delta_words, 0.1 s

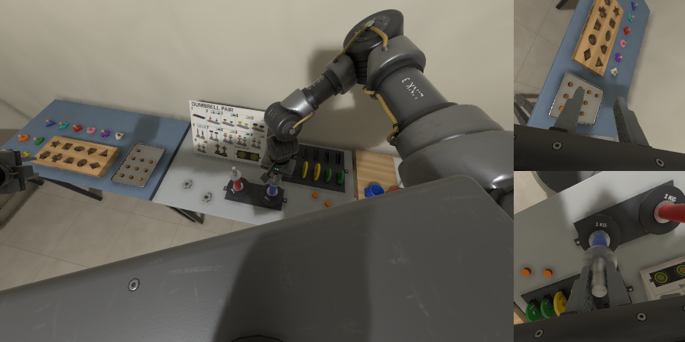R 74 612 301, 0 100 0, -93 0 36, 18. L -708 467 264, -43 71 56, 6 -60 80, 40. Base. Head -14 62. Camera 860, 0 88 47, 100 0 0

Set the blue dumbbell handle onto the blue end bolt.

R left 2 down 8 near 1 tipaway 0 close 18 L near 1 B500500500
